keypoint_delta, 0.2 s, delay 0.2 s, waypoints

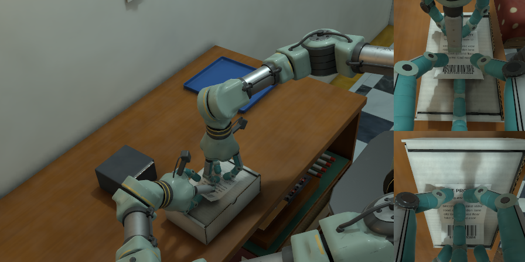R -16 887 867, -3 100 3, 32 4 -95, 15, tips 0 -17 143, 12 7 143, -12 7 143. L -63 860 802, 52 59 63, 86 -38 -35, 35, tips 0 26 147, 22 -13 146, -22 -12 146. Base. Camera 963, -6 65 76, 100 9 0

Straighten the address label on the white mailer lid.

R501506498502501506506501491t500498502i504502502m496502502 L500500500499500501498500500t500500500i500500500m500500500 B500500500
